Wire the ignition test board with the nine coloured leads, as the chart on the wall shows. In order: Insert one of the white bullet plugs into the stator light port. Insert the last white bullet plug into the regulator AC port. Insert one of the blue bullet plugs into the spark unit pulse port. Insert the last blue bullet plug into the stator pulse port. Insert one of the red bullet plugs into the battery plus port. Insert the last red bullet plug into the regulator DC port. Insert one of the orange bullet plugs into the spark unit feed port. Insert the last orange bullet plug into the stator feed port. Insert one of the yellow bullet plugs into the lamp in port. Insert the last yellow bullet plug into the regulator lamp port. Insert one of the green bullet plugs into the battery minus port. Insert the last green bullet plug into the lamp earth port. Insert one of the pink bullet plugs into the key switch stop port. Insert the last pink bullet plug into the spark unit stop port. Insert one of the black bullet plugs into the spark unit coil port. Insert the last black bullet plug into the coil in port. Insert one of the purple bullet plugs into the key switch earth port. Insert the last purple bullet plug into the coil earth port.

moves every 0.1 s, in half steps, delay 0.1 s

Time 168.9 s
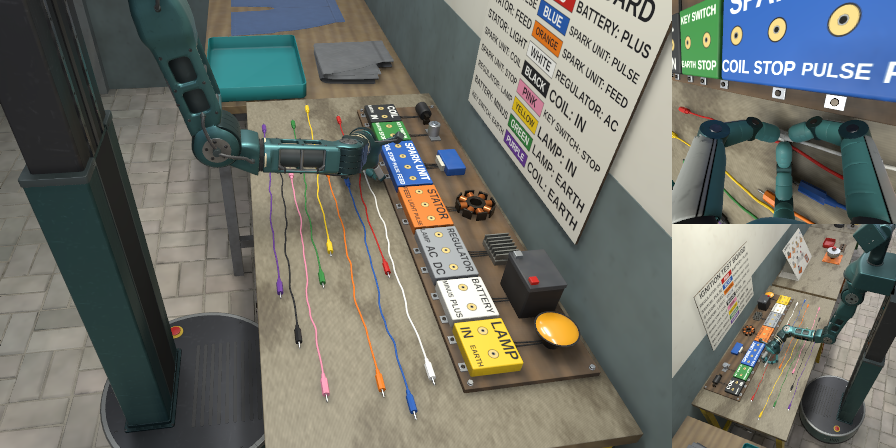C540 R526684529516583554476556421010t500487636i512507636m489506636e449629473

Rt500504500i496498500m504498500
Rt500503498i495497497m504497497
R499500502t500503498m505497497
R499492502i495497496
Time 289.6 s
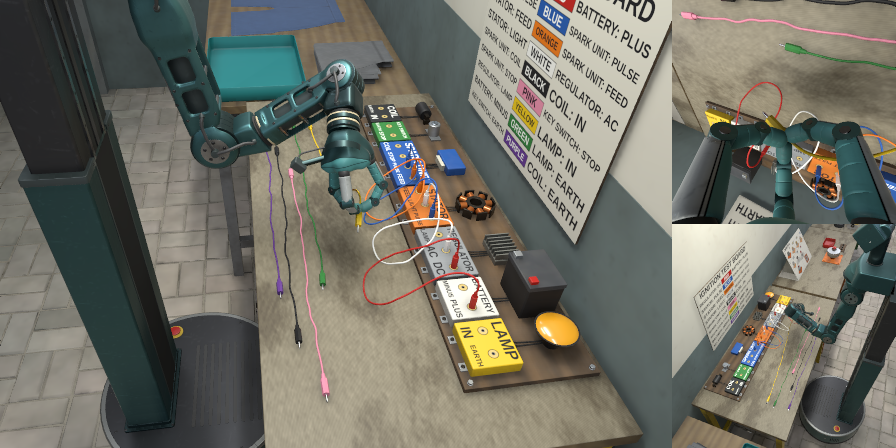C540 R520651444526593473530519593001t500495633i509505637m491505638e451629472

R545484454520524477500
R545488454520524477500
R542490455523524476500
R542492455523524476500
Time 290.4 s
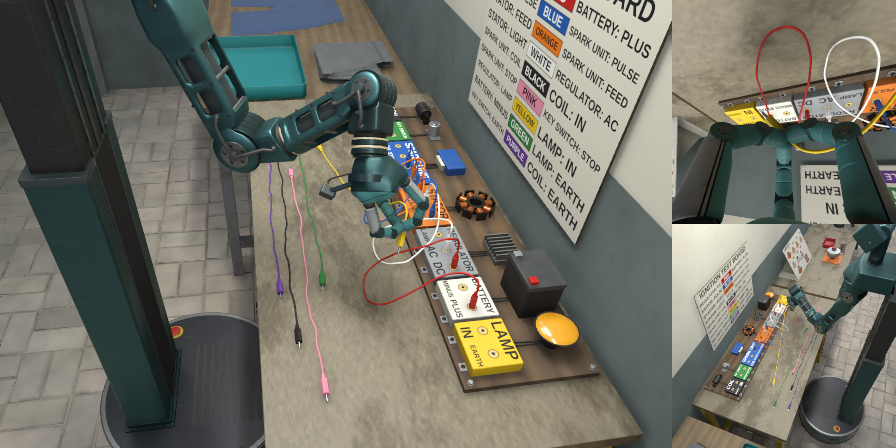C540 R538646426549587489560476576000t500495634i509505637m491505637e465624461

R540492458524526479500
R540492458524526482500
R540492458525526484500
R542494459527526485500t500509494
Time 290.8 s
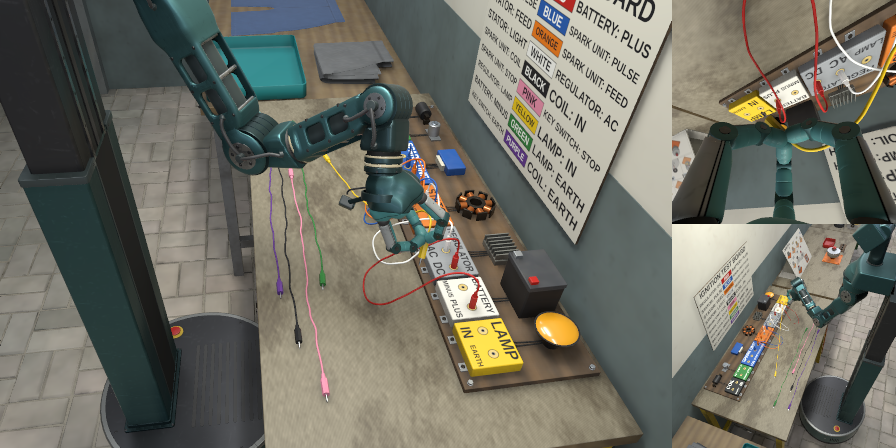C540 R547645418558581493568456558000t500495634i509505637m491505637e472620454

R543498458526528487500
R543502458526528487500
R544506456526528487500
R545514454525528484500
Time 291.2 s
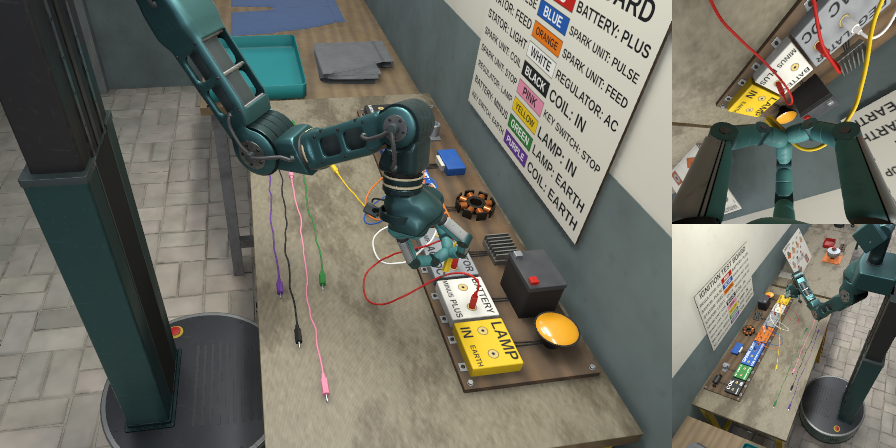C540 R556645409564576496573440534000t500495634i509505637m491505638e478614446

R544522456523528483500
R542534459523526481500
R540546465521526480500
R535558474521526480500
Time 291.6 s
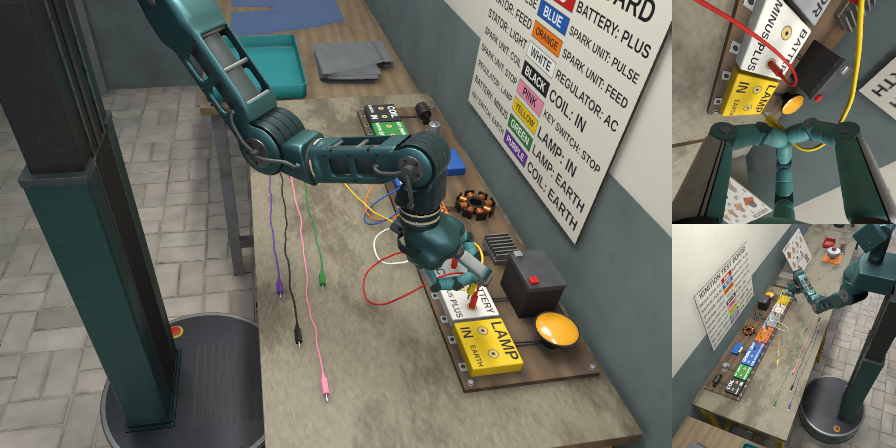C540 R565651400573568495568428510000t500495634i509505638m491505638e480610440

R531562486519522483500
R525562493513514489500
R517546498506506494500
R507524499
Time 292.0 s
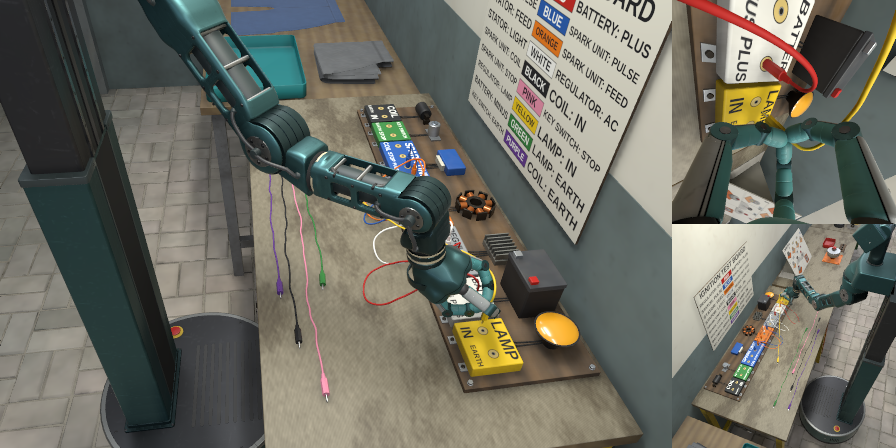C540 R571663398578562493562422494000t500495634i509505638m491505638e482607437

hold
hold
R499500502500500500500
Ri481489483
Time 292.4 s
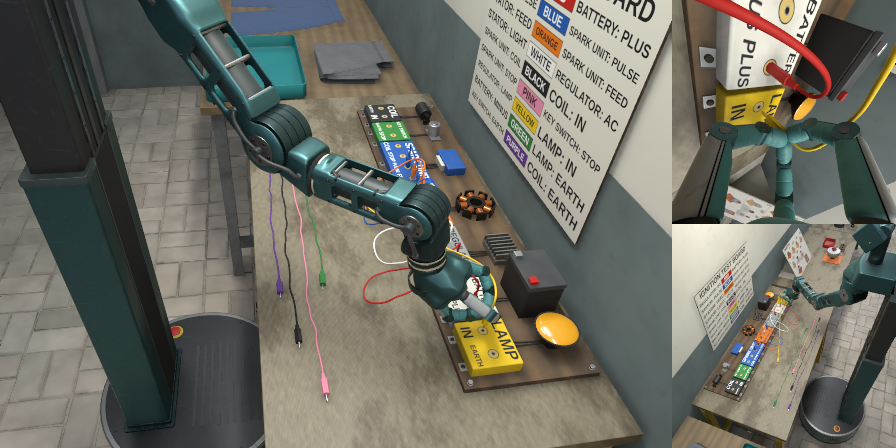C540 R571664398578562493562422495000t500495634i509505638m491505638e482607437

hold
R499500502499500497500
R501502503499500495500
R499506502497500494500
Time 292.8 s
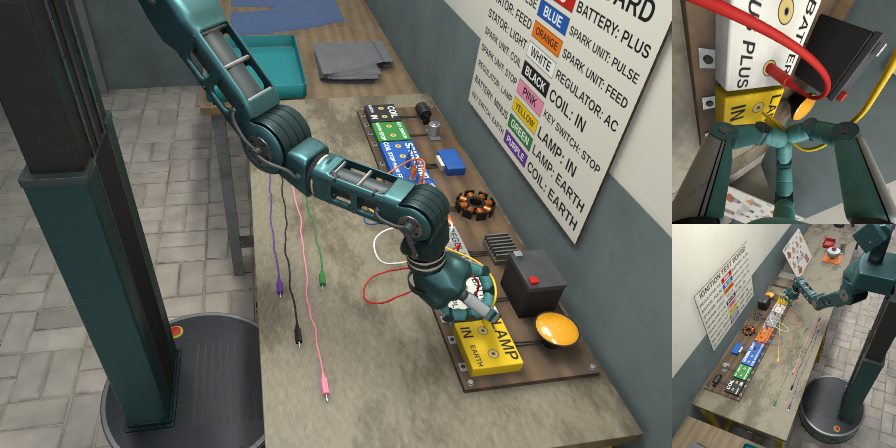C540 R571664398579561492560420495000t500495634i509505638m491505638e481608438

R499508502
R500510500
R500510500
R500510500
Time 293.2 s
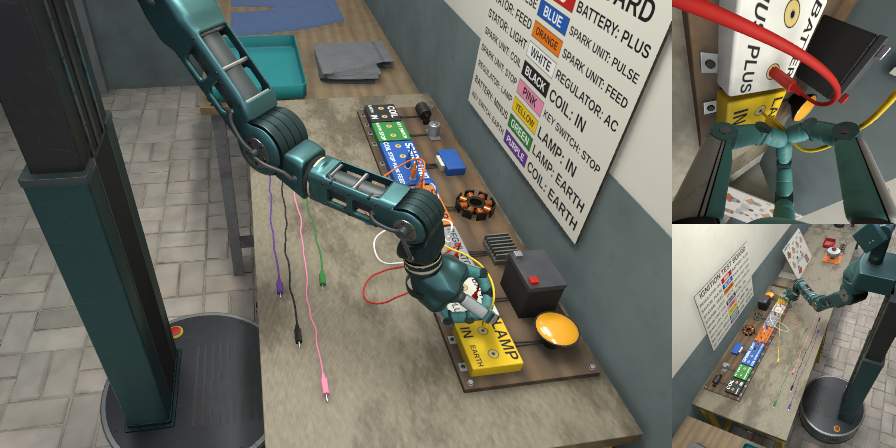C540 R571666398580559492559419496000t500495634i509505638m491505638e481609438

R499512502502500501500
R497512501
R497516501
R497518501
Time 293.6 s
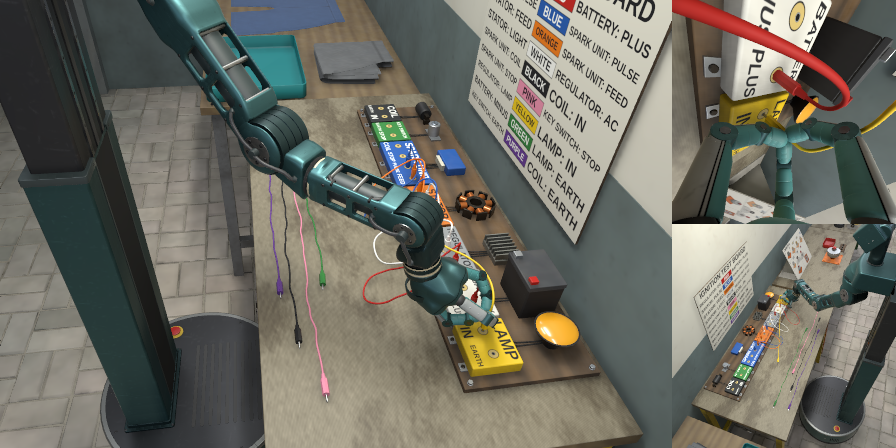C540 R571667398580559492559419495000t500495634i509505638m491505638e481608438

hold
hold
hold
R497514501500500504500
R496518502
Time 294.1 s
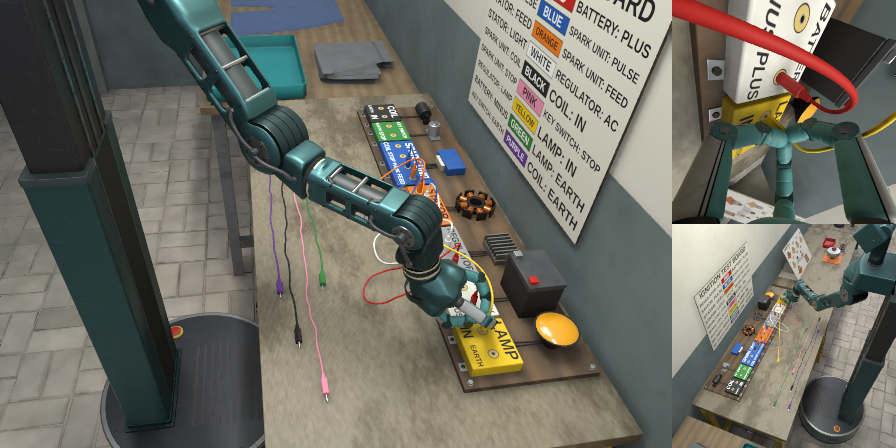C540 R571668398580559492559419496000t500495634i509505638m491505638e481608438

R495524504501500505500
R494530503503500506500
R494528503
hold
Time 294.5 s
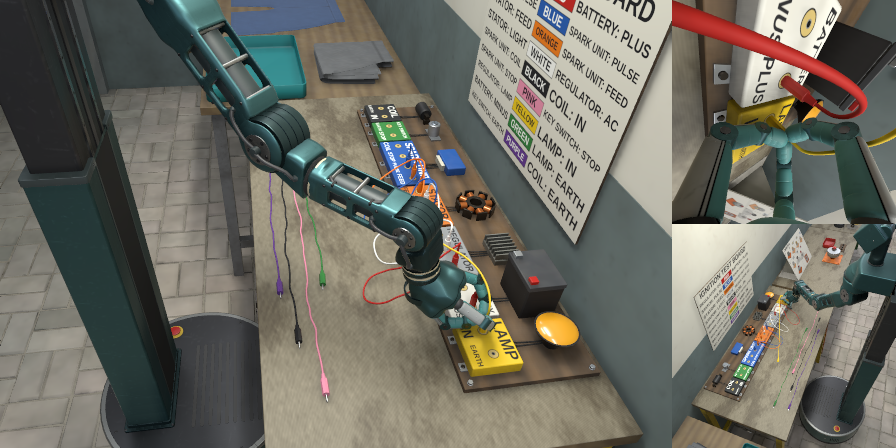C540 R571669398579560492560420495001t500495634i509505638m491505638e482607437

R499510502500500500500
R502502501499500497500
R503500499
hold
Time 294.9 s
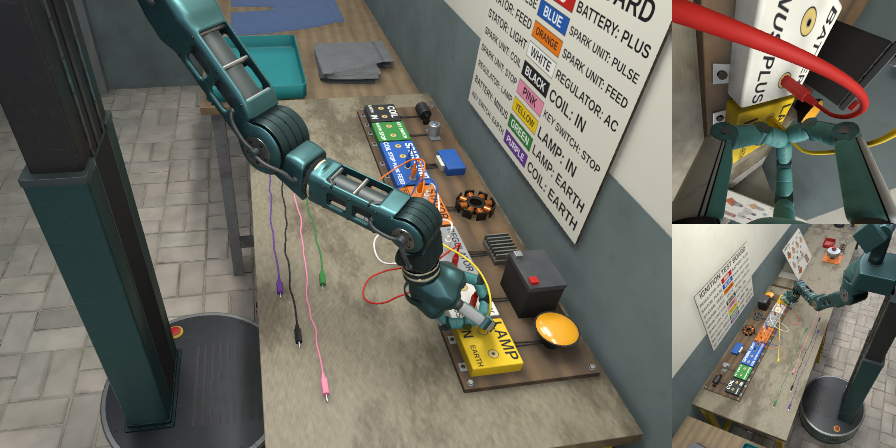C540 R571669398580559492559419496000t500495634i509505638m491505638e481608438

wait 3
Rt500507495i483490484m517490484
Rt500498499i492496491m508496491
Rt500489502i504502497m496502497
Rt500485503i508505499m492505499
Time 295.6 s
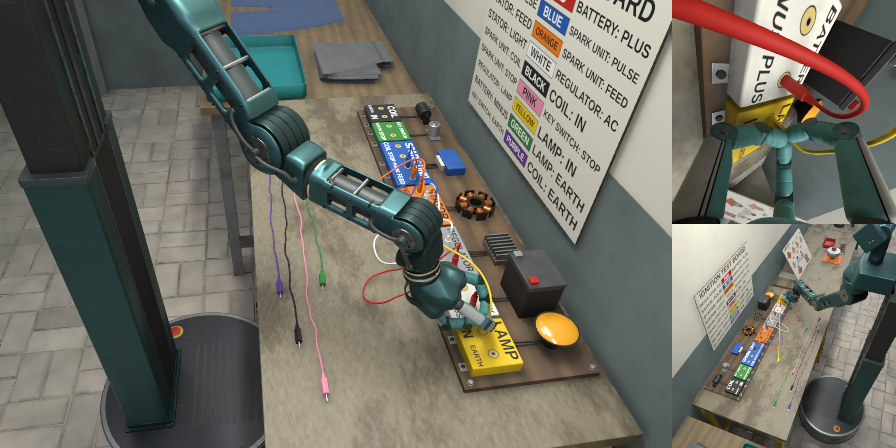C540 R571669398580559492559420496002t500494633i509505637m491505637e481608438

Rt500486504i509505499m491505499
Rt500490503i507504501m493504501
Rt500493502i503502500m497501500
Rt500494502i500500501
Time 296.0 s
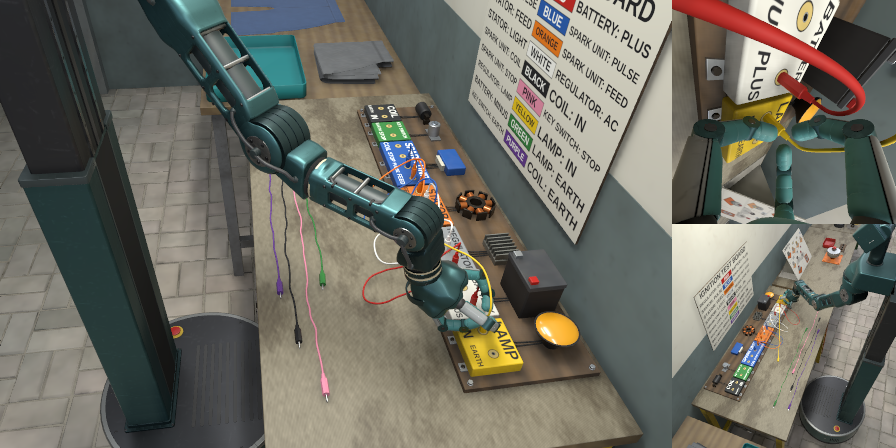C540 R572668398580559492559419496023t500482636i517510636m483510636e482608438

R491502504
R478494506
R464478511502502504500t500495502
R453462517505504507500t500497501
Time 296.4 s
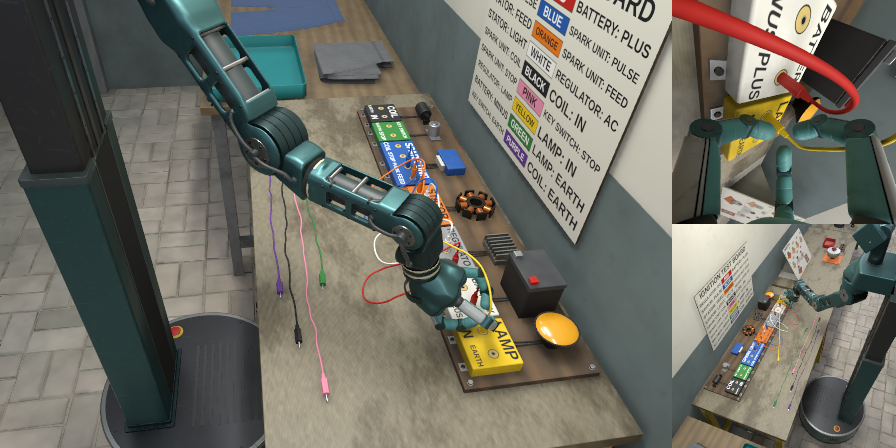C540 R569667399580560492560420495025t500477637i517510637m482510636e478612440

R452448528509508512500t500502500
R455442539513512517500t500504499
R462442554514514515500t500504499
R467446571513518505500
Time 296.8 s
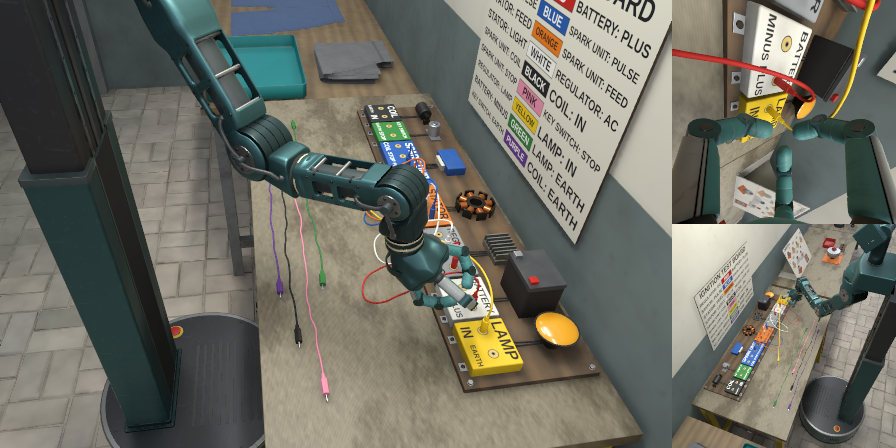C540 R559657405573567491566426486025t500479637i517510637m482510636e474616444

R466458589512520495500
R460472599514524487500
R455486603518526485500
R456498601523526488500
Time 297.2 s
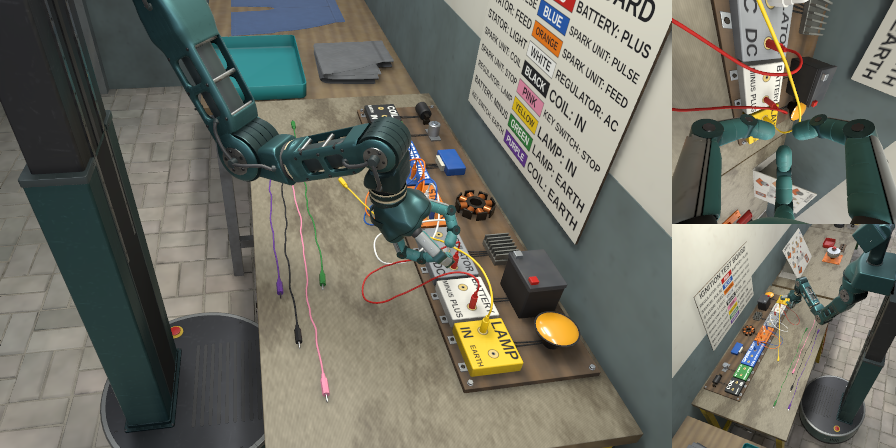C540 R552649422574566486560426469024t500480637i517510637m482510636e463624455

R461504593527524493500
R467506582532524497500
R469508574532522500500
R472508569533520503500
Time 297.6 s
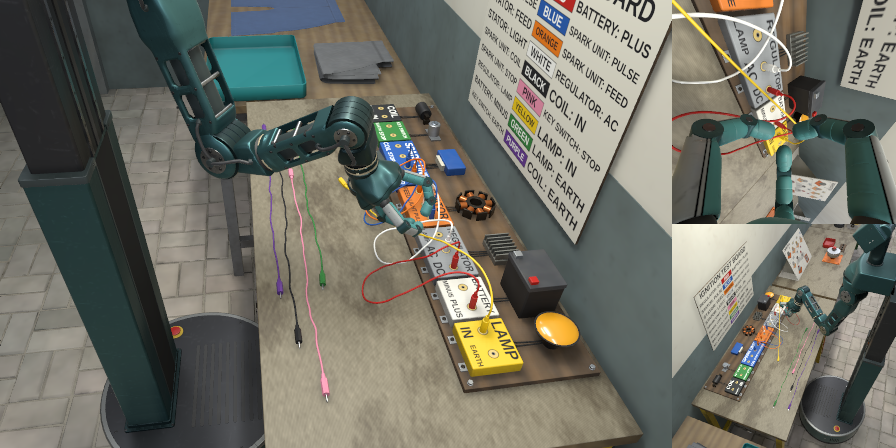C540 R544649441574565484548432445024t500480637i517510637m482510636e453628463

R474506566534518505500
R475504560534518508500
R477504556533518510500
R478504554533516510500
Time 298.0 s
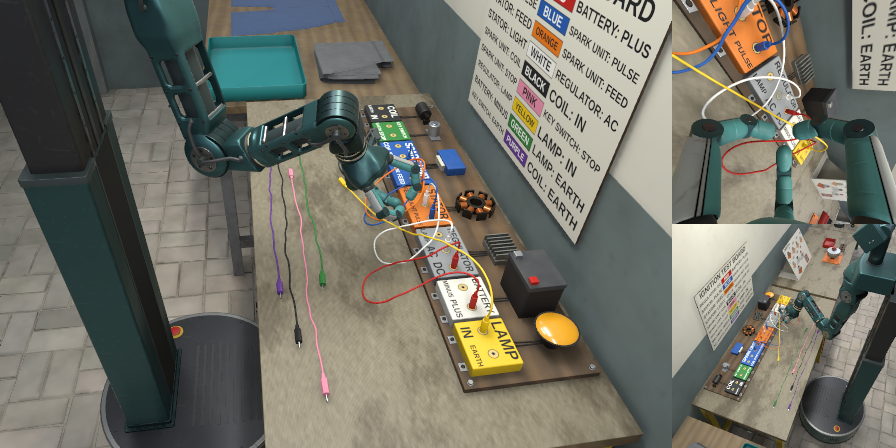C540 R538651454569571490542449425024t500480637i517510637m482510636e449629465

R480504551534514513500
R479504548535514515500
R480502546533512519500
R480502546530510520500
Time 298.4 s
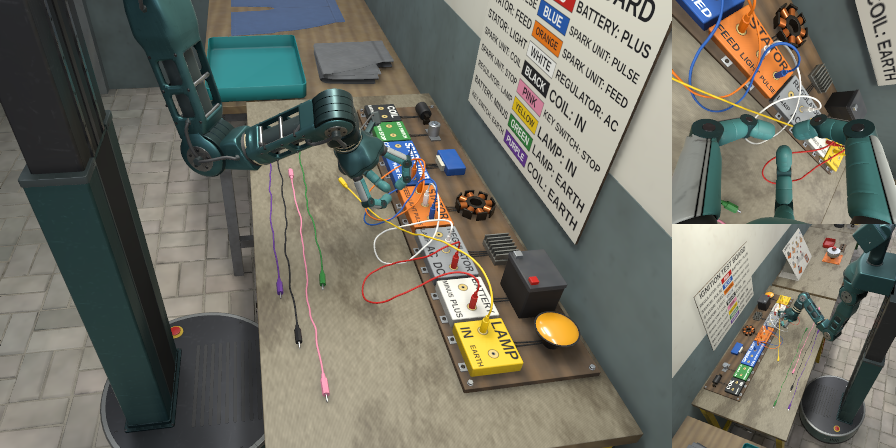C540 R534652465562579501536472411024t500480637i517510637m482510636e448630466

R482502547529510521500
R482504547531510522500
R482504547530508524500
R480504546528506528500
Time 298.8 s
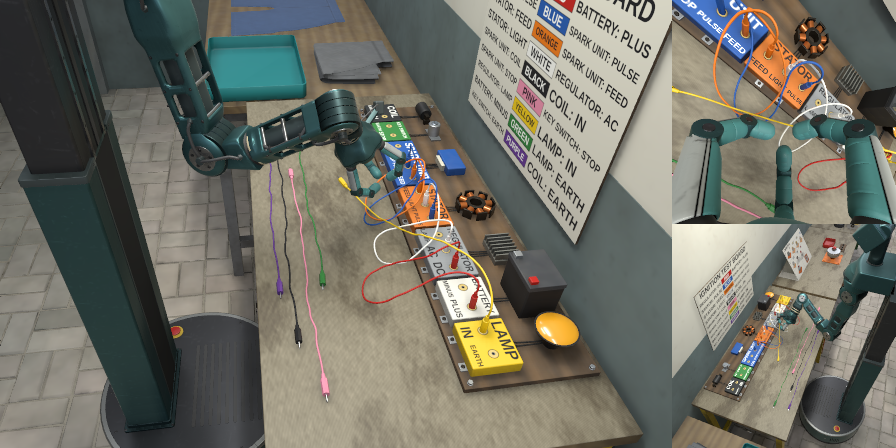C540 R530653475549586515532498405024t500480637i517510637m482510636e449629466

R479506548527502529500
R480506551524500530500
R479510553523498532500
R478512554522496531500
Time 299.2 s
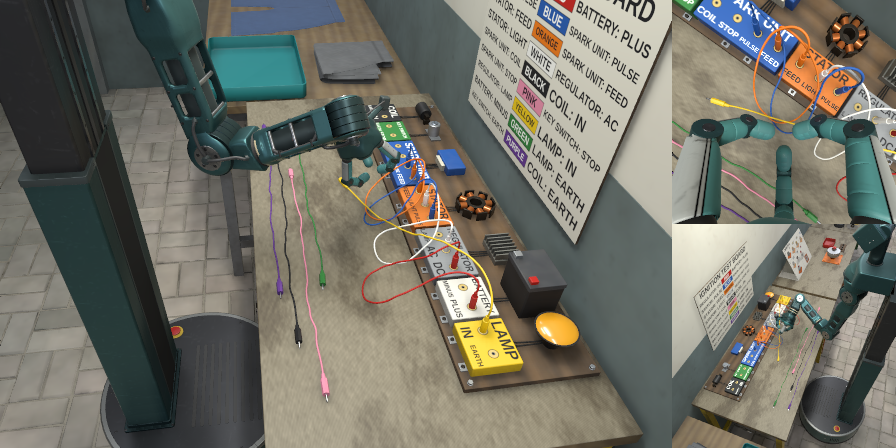C540 R525654486531590530528521406024t500480637i517510637m482510636e452629466

R477518556521492532500
R477524556518490533500
R476532553516488532500
R477542552516486532500
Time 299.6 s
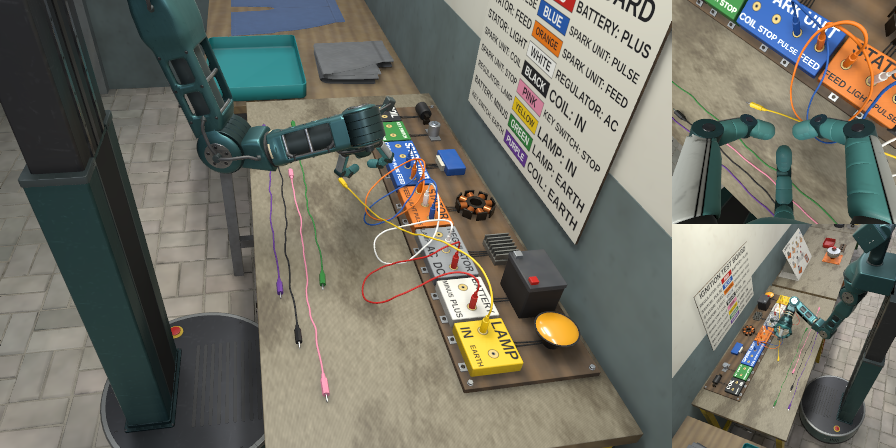C540 R520658498508590543526540412024t500480637i517510637m482510636e457628467

R481548545515482530500
R486554536512478523500
R491552527507476516500
R495546518506478510500
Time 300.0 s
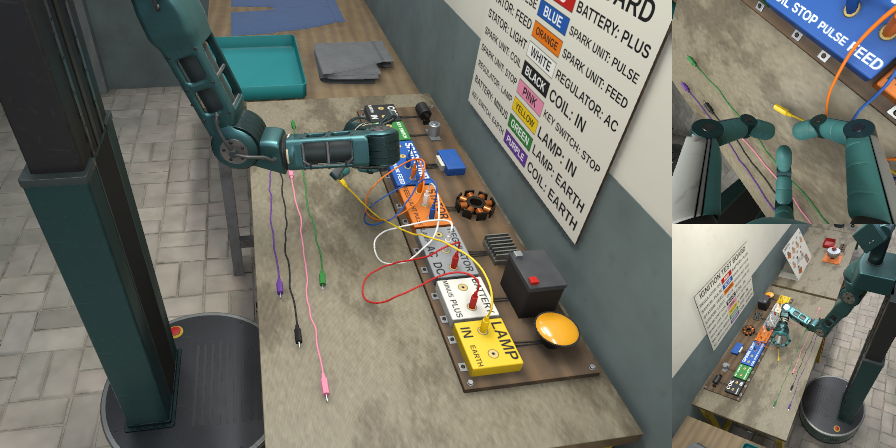C540 R515668506484585551529553420024t500480637i517510637m482510636e465625468

R497530510504486505500
R498514503502494501500
hold
hold
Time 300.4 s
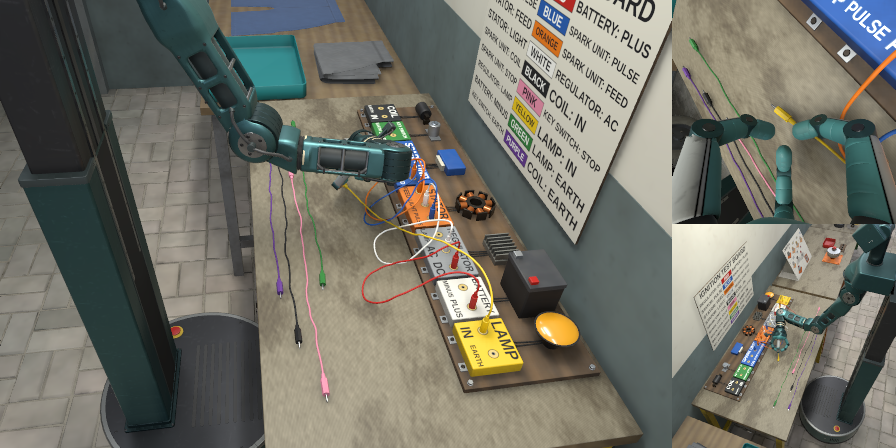C540 R515674508477583551534556424024t500480637i517510637m482510636e469623469

R495514509500506500500
R490530517500510500500
R488542521500514500500
R492542518501512498500
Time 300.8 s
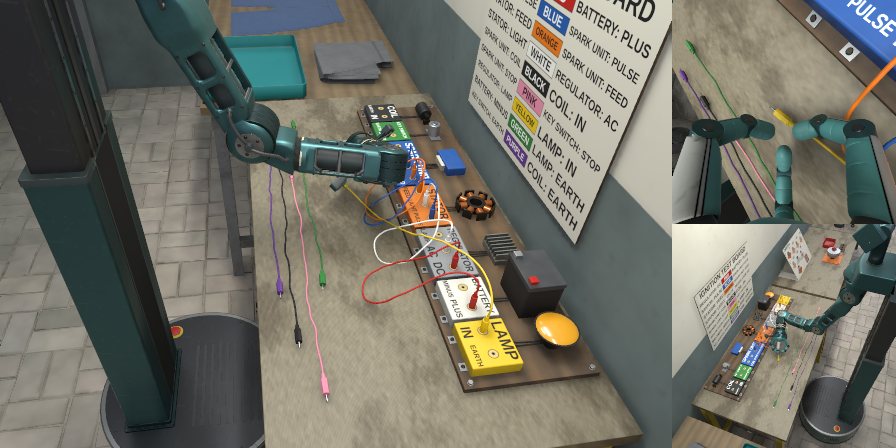C540 R513677511479583552530556423024t500480637i517510637m482510636e466625469

R495536513501508498500
R496526507
R499516502
hold
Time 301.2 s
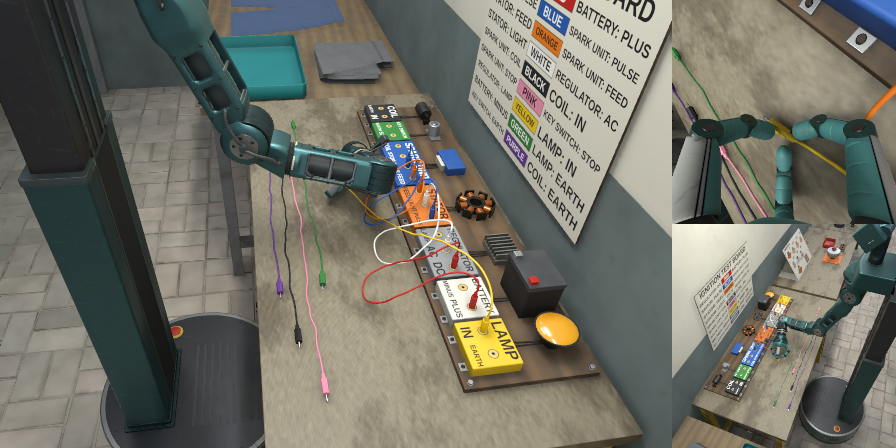C540 R513683513482583553527556422023t500480637i517510637m483510636e465625470

Rt500505500i496497500m503498501
hold
Rt500505500m503498501
R499506502500500500500t500504500i495497500m504498501
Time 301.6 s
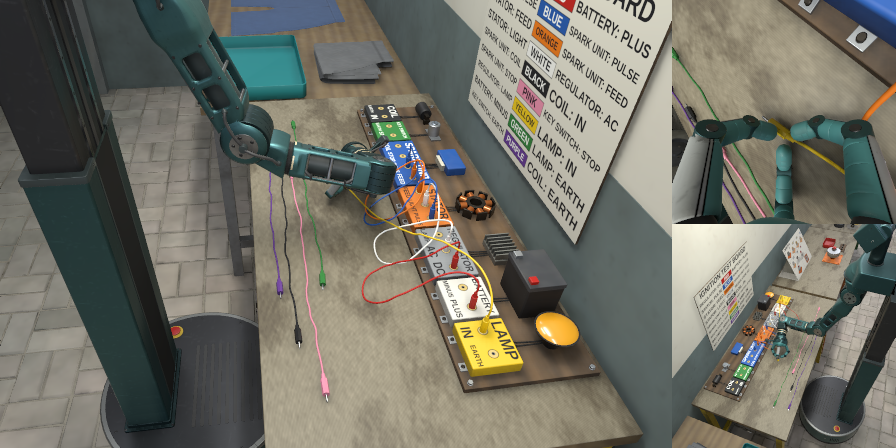C540 R512684513482583553527556421016t500484637i514508637m485509636e465625470

Rt500504500m504498500
Rt500504500i496497500m504498500
R501506503t500499500i499500500m504498500
Rt500499500m504498500
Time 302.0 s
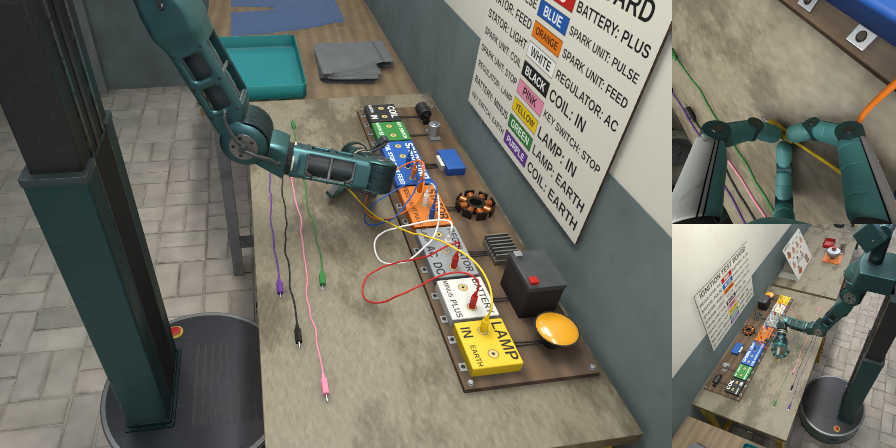C540 R512684513482583553527555421009t500488636i510506637m489507636e465625470

Rt500502499i496497497m503498498
Rt500504498i494497496m504498497
R500500500t500505498i493496496m505497496
R500492500t500504498i493496495m506497496
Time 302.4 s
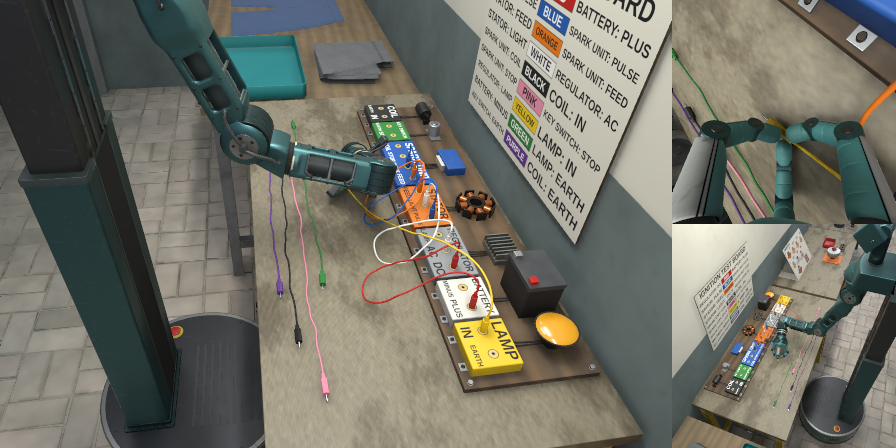C540 R513684513482583553527555421007t500488635i510506637m489506637e465625470

R499482502t500504498i492495494m507496495
R499474502t500504498i491495493m508496494
R500468500i491495493m508495494
R500466500t500504498i490494492m509495493
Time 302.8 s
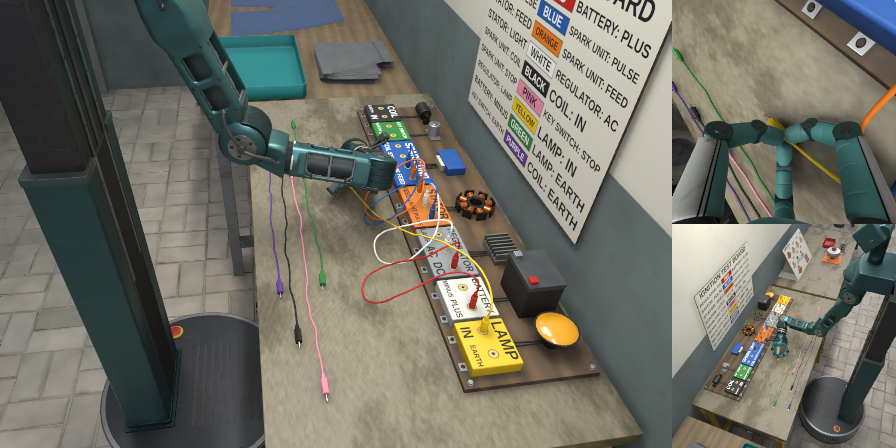C540 R512680513482583553527556421003t500492633i509505637m490506636e463626470

R500474500i489494492m510494493
R500488500t500503498m510494492
Ri488493491m511494492
Rt500504498i487493490m512493491
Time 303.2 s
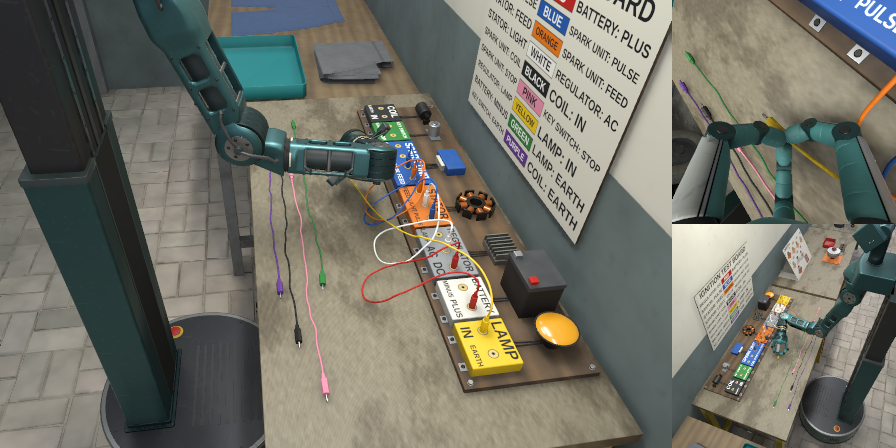C540 R512676513482583553527555421002t500493633i509505637m490506636e462626470

Ri486492489m513493490
R498488499498500499500t500505497
R494468494496498495500t500506496i485491487m514492488
R485454489492498491500i484491487m515491488
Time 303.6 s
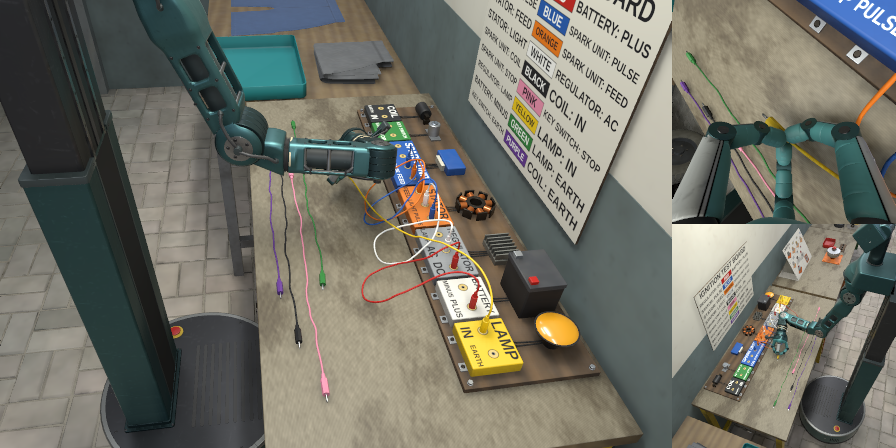C540 R512673513483584552528554421002t500494633i509505637m490506637e461626470

R478452483487500486500t500506496i483490486m515491487
R468454475485504482500t500507495i483490485m516491486
R462458469484508479500t500508495i482490484m517490485
R458464469483512477500i481489483
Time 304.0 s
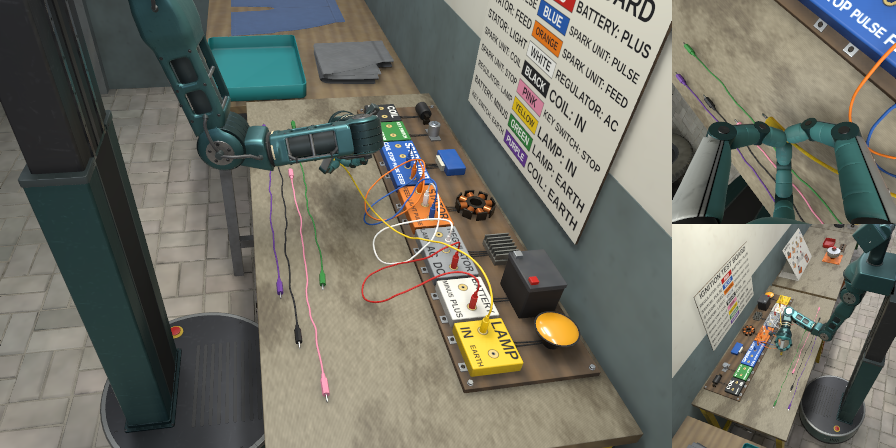C540 R507664508495590543532542415002t500494633i508505638m490506637e450629470

R456468468483512474500t500508494m518490484
R459472467482510471500
R465474464480508470500
R473476462478506469500
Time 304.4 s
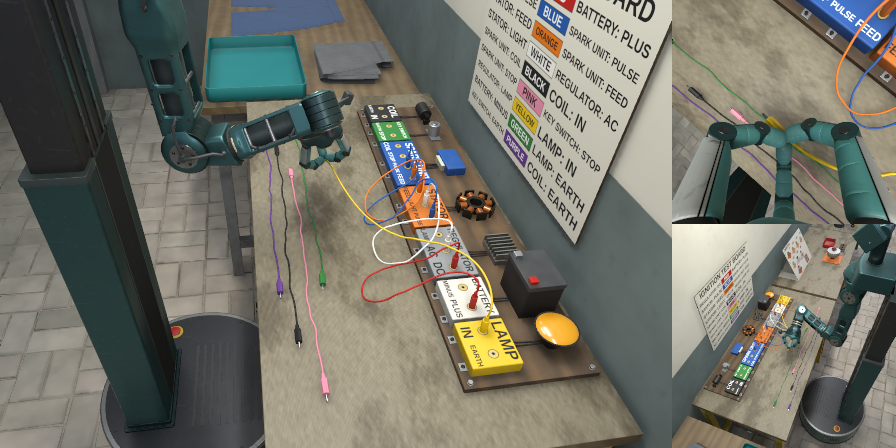C540 R499658500517594530532524408001t500494633i508505638m490506637e433631470

R483478461477504468500
R492478461476502470500
R504478461475500472500
R514478460475496472500
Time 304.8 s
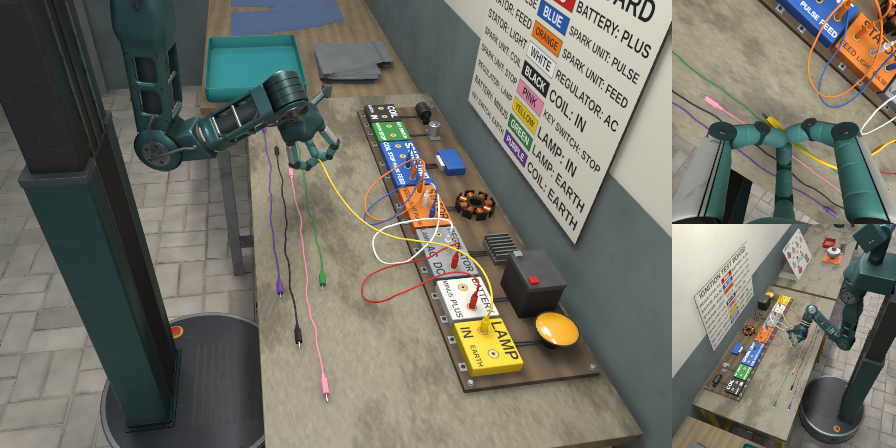C540 R498653492538592514533501405001t500494633i508505638m490506637e423631471

R525482461475494472500
R533486462474492473500
R543488465473490475500
R549488466472488477500
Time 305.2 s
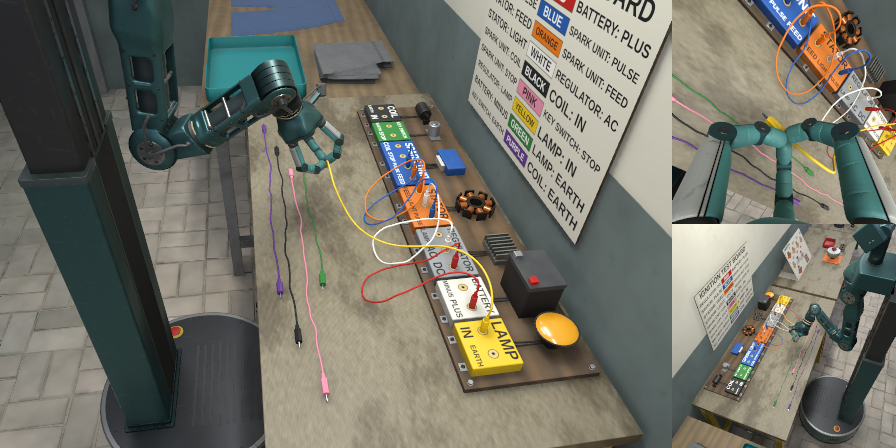C540 R504650483554584501536478409001t500494633i508505638m490506637e423631471

R551490467471486479500
R553490468470486480500
R556492467469486482500
R560494467468486487500
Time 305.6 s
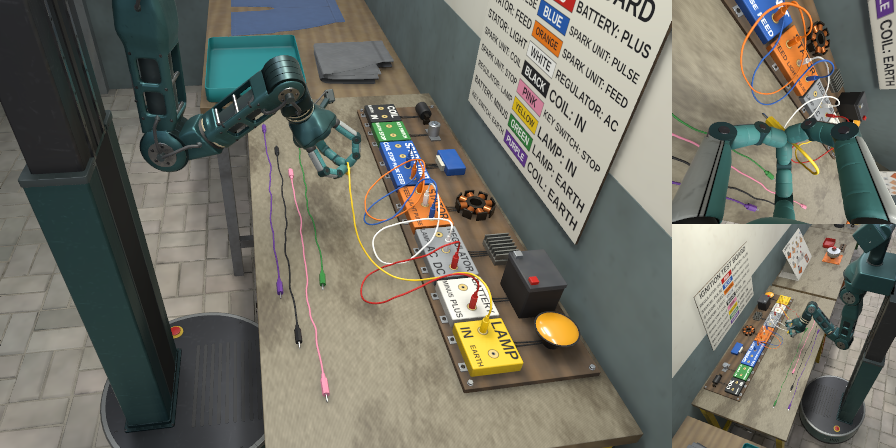C540 R516647476566575490540454421001t500494633i508505638m490506637e429631471

R562496468467484488500
R566498469467484490500
R569500468466484495500
R573502468467484497500
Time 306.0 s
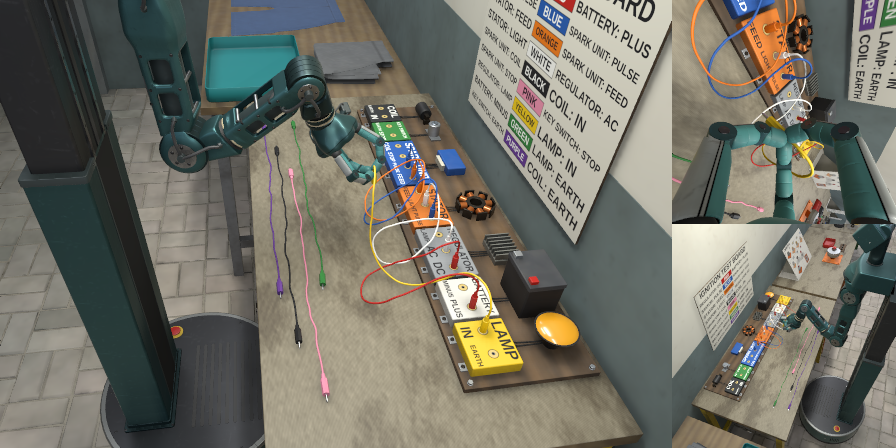C540 R529647469572567481544435438001t500494633i508505638m490506637e439631470

R579508471467482502500
R583516471467482506500
R588522474468480512500
R587534476472482512500
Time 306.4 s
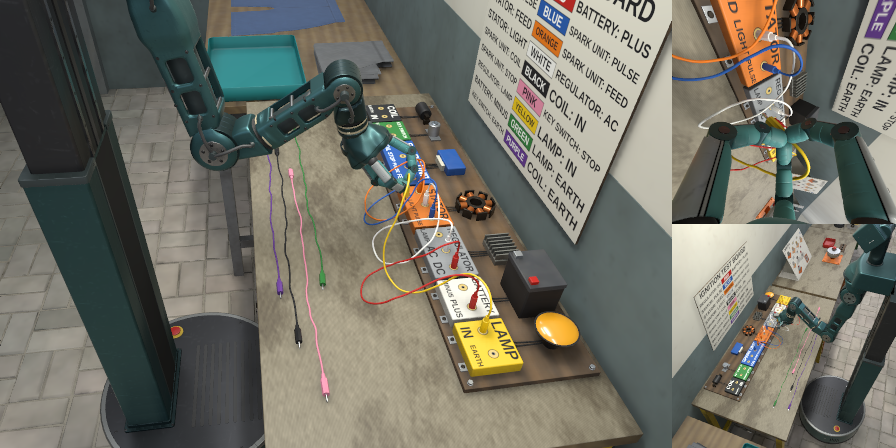C540 R546650463572565476554425462001t500494633i508505638m490506637e455628470

R580550481476484509500
R563560487481486505500
R542562494487490499500
R523548497493496496500
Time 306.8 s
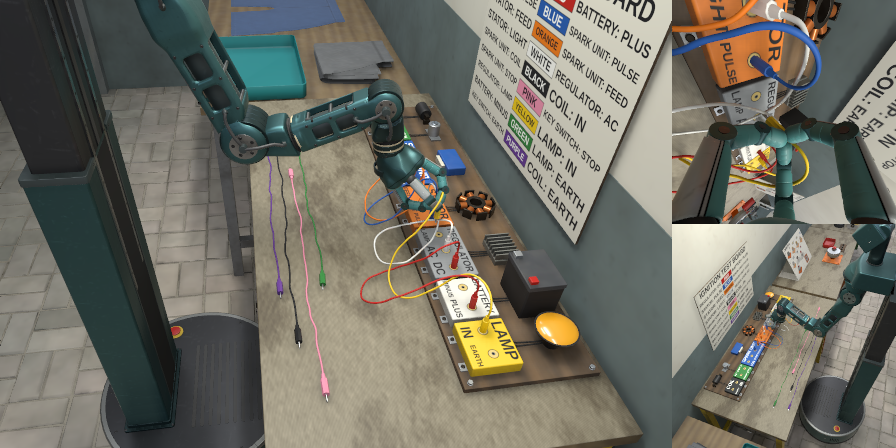C540 R560661460572564474560423478001t500494633i508505638m490506637e465625471

R507526499
hold
hold
hold
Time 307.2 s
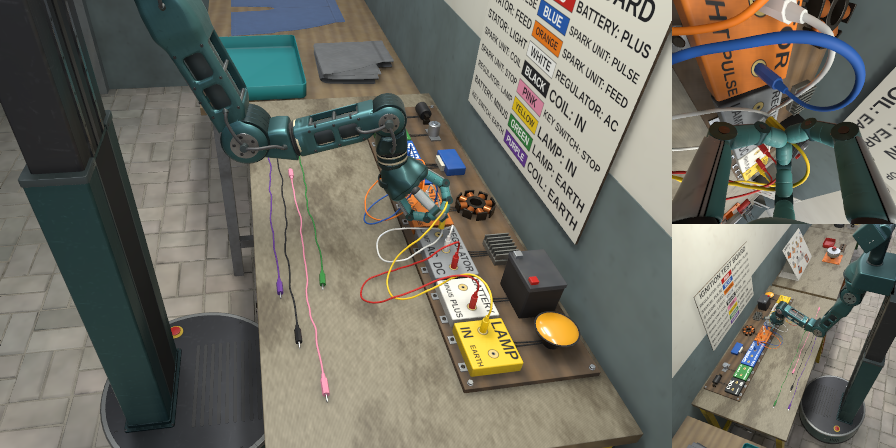C540 R561664460573563473559422479001t500494633i508505638m490506637e464625471

R499506497506500501500
R497510494511500501500
R495508485509500500500
R493506480
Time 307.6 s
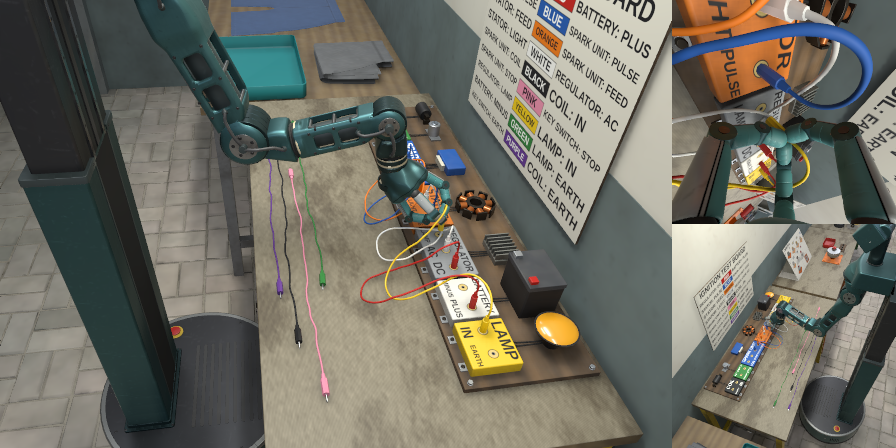C540 R561665459573564477560424475001t500494633i508505638m490506637e464625470

R493502475
R494500478
R499498490
R501498505
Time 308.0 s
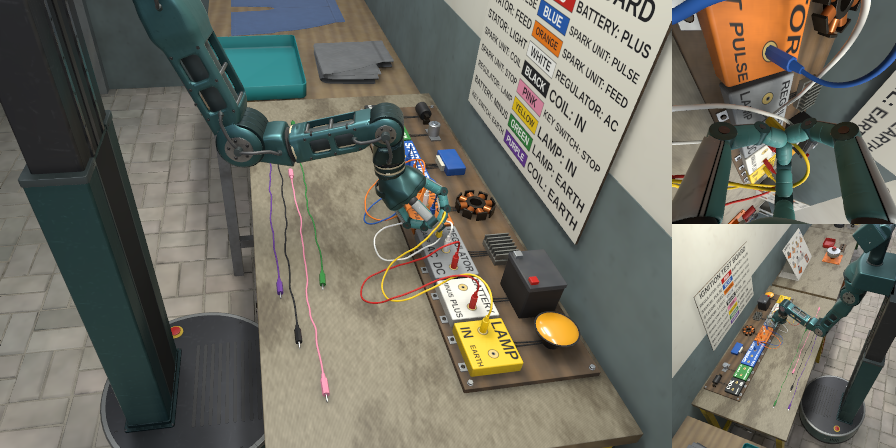C540 R560666455573564477560424475001t500494633i508505638m490506637e463626468

R503498518
R505498524
R507496525
R505496524
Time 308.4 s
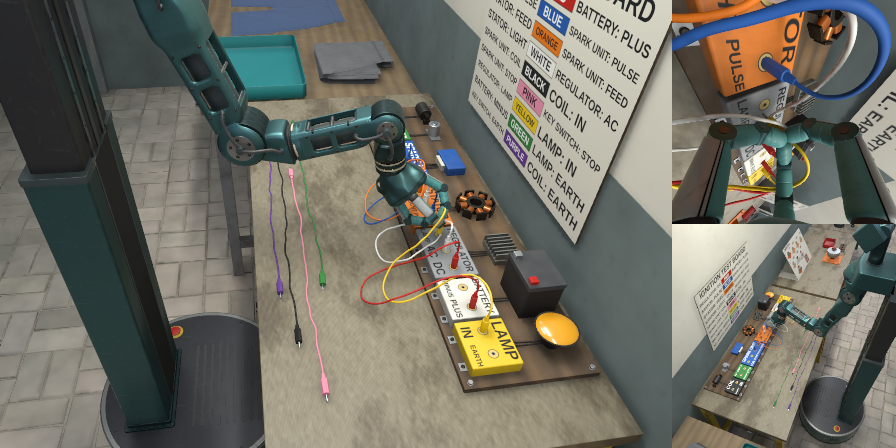C540 R561665459573564477560424475001t500494633i508505638m490506637e464625470

R504498514
R501500505
hold
hold
R498498499500490500500
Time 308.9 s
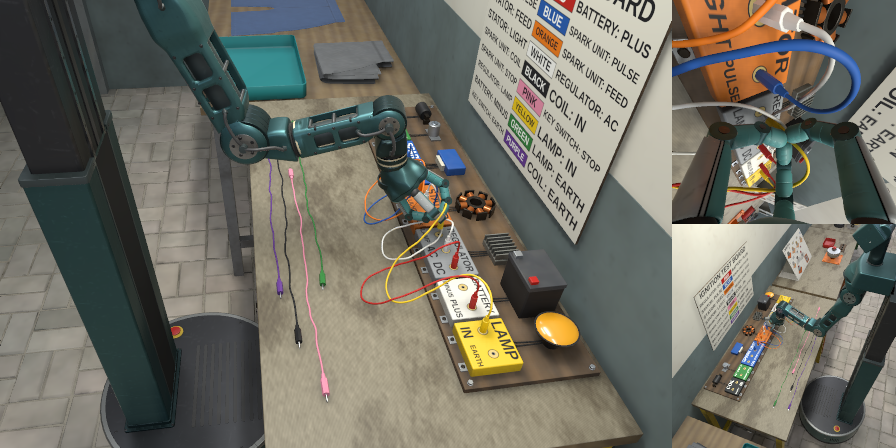C540 R561665461573564477560424475001t500494633i508505638m490506637e464625470

R498498499500482500500
R499496497500474500500
R500496496500470500500
R500496496500466500500
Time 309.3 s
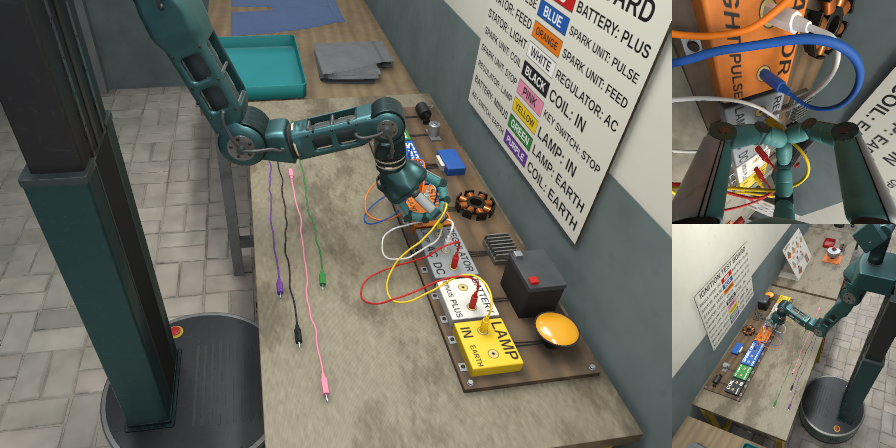C540 R561664461575564487562424484001t500494633i508505638m490506637e464625468

R499498497500466500500
R501496498500466500500
R501498498499470502500
R501500498499474502500
